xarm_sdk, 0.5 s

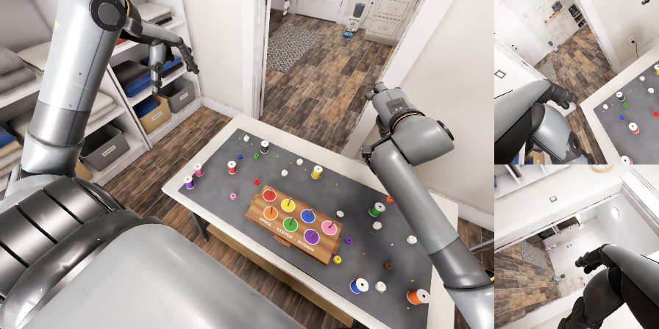R 702 -3 345, 68 -1 -73, 57 63 52, 96, tips 17 -13 122, 29 106 123, 6 107 125, -13 40 67. L 409 447 448, 0 0 -100, -100 0 0, 96, tips 17 13 122, 29 -106 123, 6 -107 125, -13 -40 67. Camera 112 41 723, 50 34 -80, 55 -83 0
right.set_servo_cartesian([701.5, -2.7, 345.5, 144.6, 26.2, 120.6])
right.set_gripper_position(850)
right.move_thumb(16.9, -13.0, 121.9)
right.move_index(29.1, 106.0, 123.5)
right.move_middle(5.6, 107.0, 124.6)
right.move_ring(-13.1, 40.5, 66.8)
left.set_servo_cartesian([409.5, 447.1, 447.9, 179.9, -0.1, -90.0])
left.set_gripper_position(850)
left.move_thumb(16.8, 13.0, 121.8)
left.move_index(29.1, -106.0, 123.5)
left.move_middle(5.6, -106.9, 124.6)
left.move_ring(-13.1, -39.7, 66.5)

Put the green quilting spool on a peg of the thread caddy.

right.set_servo_cartesian([654.5, -129.9, 213.5, 172.6, 4.4, 109.0])
right.move_thumb(16.8, -12.7, 121.9)
right.move_index(29.1, 105.9, 123.5)
right.move_ring(-12.9, 40.4, 67.6)
left.set_servo_cartesian([409.4, 447.2, 448.1, 179.9, -0.1, -90.1])
left.move_thumb(16.9, 12.6, 122.0)
left.move_ring(-12.9, -39.7, 66.4)
